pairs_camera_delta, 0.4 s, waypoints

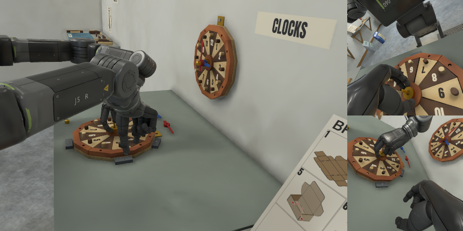R -101 68 674, -6 92 39, 31 -36 88, 23, tips 15 20 125, 15 73 125, 7 43 74, -10 40 66, -21 39 60. L -194 34 923, -6 92 39, 68 -25 69, 28, tips 18 -25 124, 24 -67 126, 7 -68 126, -10 -43 56, -22 -41 51. Base. Camera 455, 5 -92 -39

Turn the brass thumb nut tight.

R: position x=-1 y=+0 z=+1 rotation rx=+0.0 ry=-0.1 rz=+0.2 grip=+1 thumb thumb_x=+0 thumb_y=-1 thumb_z=+0 index index_x=+0 index_y=+0 index_z=+0 middle middle_x=+0 middle_y=+1 middle_z=-2 ring ring_x=+0 ring_y=+1 ring_z=-1 little little_x=+0 little_y=+0 little_z=+0 | L: position x=-1 y=+0 z=+1 rotation rx=+2.3 ry=-35.9 rz=-15.3 grip=+7 thumb thumb_x=-2 thumb_y=+3 thumb_z=+0 index index_x=+0 index_y=-4 index_z=+0 middle middle_x=-1 middle_y=-4 middle_z=+0 ring ring_x=+0 ring_y=+2 ring_z=+8 little little_x=+0 little_y=+3 little_z=+8 | base forward=+0 left=+0 turn_left=+0.1
